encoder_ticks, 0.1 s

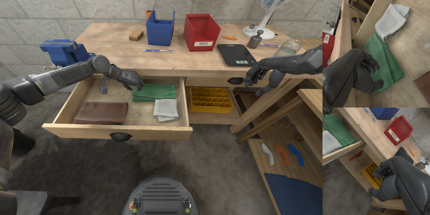R joints 105 82 -76 123 -93 74 -154, 438 -318 982, 0 1 -100, 96 29 0, 30, tips 15 24 125, 21 69 126, 4 69 126, -13 70 122, -27 72 109. L joints 91 40 -94 77 112 -45 -70, 615 148 796, 33 0 -94, -2 100 0, 27, tips 15 -26 124, 21 -68 125, 4 -68 125, -13 -69 121, -28 -71 109. Torso joints 197. Base. Head 0 46. Camera 144 -1 1270, 59 0 -81, 0 -100 0
3248,2978,1187,3442,990,2885,295,30,15,24,125,21,69,126,4,69,126,-13,70,122,-27,72,109,3087,2504,978,2928,3320,1531,1256,27,15,-26,124,21,-68,125,4,-68,125,-13,-69,121,-28,-71,109,197,0,0,2048,2049,2569

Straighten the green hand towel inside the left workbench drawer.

3248,2978,1187,3442,990,2885,295,30,15,24,125,21,69,126,4,69,126,-13,70,122,-28,72,109,3076,2498,989,2909,3332,1519,1215,28,15,-26,124,21,-68,125,4,-68,125,-13,-69,121,-28,-71,109,197,0,0,2048,2047,2569
